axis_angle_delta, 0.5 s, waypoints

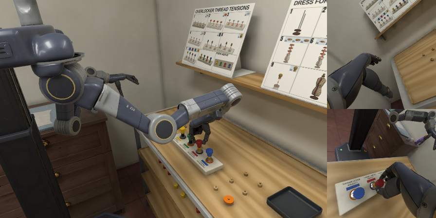R 521 -179 90, -1 0 -100, -67 74 1, 12, tips 14 28 124, 15 65 125, 7 45 63, -10 43 56, -22 42 51. L 399 351 201, 50 0 -87, -87 0 -50, 96, tips 15 12 123, 21 -106 124, 4 -106 125, -13 -107 122, -28 -104 102. Base. Camera 93 -819 589, 36 84 -41, 90 -43 -8

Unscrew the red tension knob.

right position: 0.1 0.0 -0.1; rotation: 0.09 -0.18 -0.98 3.6; gripper: 1.7; thumb: 0.0 -0.4 0.0; index: -0.1 0.4 0.0; middle: 0.0 0.0 0.0; ring: 0.0 -0.1 0.0; little: 0.1 0.0 0.0
left position: 0.0 0.0 0.0
base: 0.0 0.0 0.0
